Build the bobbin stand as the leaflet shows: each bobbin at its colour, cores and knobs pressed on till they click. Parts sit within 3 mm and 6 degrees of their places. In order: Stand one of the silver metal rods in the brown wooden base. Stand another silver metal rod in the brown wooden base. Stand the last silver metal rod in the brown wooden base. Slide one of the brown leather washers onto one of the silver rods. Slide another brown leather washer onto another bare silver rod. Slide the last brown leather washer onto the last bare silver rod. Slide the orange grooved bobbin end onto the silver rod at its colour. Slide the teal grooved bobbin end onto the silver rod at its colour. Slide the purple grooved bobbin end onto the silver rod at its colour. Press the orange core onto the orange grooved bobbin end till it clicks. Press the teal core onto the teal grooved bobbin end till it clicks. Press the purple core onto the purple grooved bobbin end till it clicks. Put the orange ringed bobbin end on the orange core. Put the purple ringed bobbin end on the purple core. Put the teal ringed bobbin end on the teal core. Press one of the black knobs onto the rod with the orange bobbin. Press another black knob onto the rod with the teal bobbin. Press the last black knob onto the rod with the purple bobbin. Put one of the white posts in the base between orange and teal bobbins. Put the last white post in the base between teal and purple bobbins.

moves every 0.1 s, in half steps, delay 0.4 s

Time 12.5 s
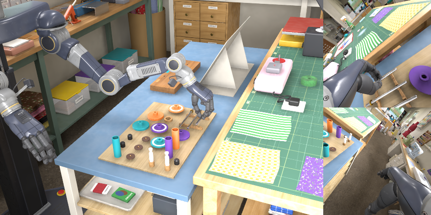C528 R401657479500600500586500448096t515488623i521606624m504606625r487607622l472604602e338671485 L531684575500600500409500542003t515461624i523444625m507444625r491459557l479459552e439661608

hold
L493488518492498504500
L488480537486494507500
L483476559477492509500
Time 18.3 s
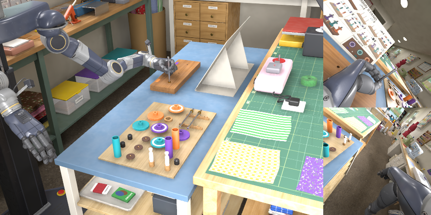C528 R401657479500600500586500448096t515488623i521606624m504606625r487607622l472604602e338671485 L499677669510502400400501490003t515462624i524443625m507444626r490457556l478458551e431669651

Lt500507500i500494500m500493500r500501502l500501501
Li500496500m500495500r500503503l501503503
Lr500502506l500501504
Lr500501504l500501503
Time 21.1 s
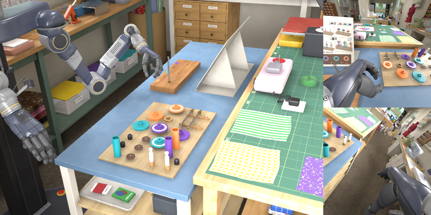C528 R401657479500600500586500448096t515488623i521606624m504606625r487607622l472604602e338671485 L481670636488581442402500521020t515470624i524436625m507436626r490460566l479461560e410683652

L561520415525508491500
L563520416523508491500
L563520416523506491500
L563520416523506491500
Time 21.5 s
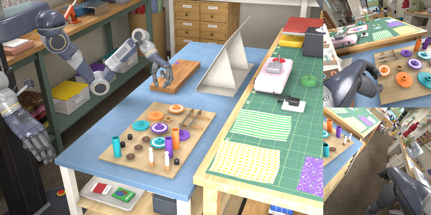C528 R401657479500600500586500448096t515488623i521606624m504606625r487607622l472604602e338671485 L493675616489592463404500528020t515470624i524436625m507436626r490460566l479461560e418680647

L563520418523506491500
L563518420523506489500
L561518421523508489500
L552518433519506491500
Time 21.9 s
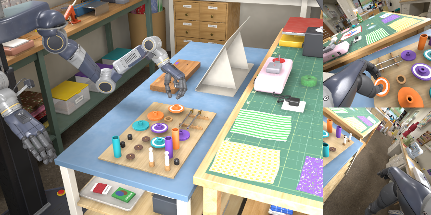C528 R401657479500600500586500448096t515488623i521606624m504606625r487607622l472604602e338671485 L509680596493598482406499534020t515470624i524436625m507436626r490460566l479461560e428674641

L537518454512504493500
L519512475506502494500
L506504492
hold
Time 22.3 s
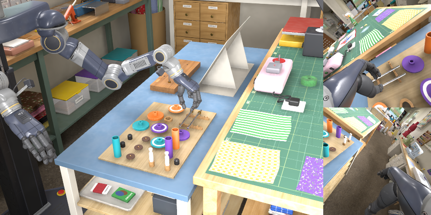C528 R401657479500600500586500448096t515488623i521606624m504606625r487607622l472604602e338671485 L522685581498600498408499539020t515470624i524436625m507436626r490460566l479461560e438666632

hold
hold
hold
L498516502
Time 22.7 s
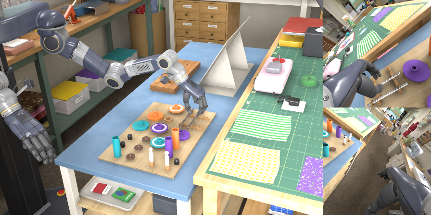C528 R401657479500600500586500448096t515488623i521606624m504606625r487607622l472604602e338671485 L524686579500600500408500540020t515470624i524436625m507436626r490460566l479461560e440664629

L496532502500502500500
L496536500
L498528500500502500500
L498516500
hold
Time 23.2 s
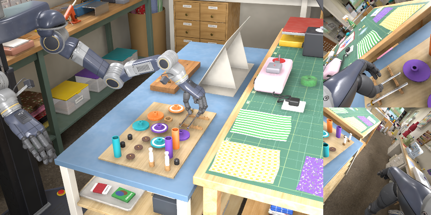C528 R401657479500600500586500448096t515488623i521606624m504606625r487607622l472604602e338671485 L523688579500600500408500540020t515470624i524436625m507436626r490460566l479461560e439666630

L498498502
Lt500496500i500503500m499505499
Lt500495500i500504500m499506499
Lt500495500i500504500m500506500
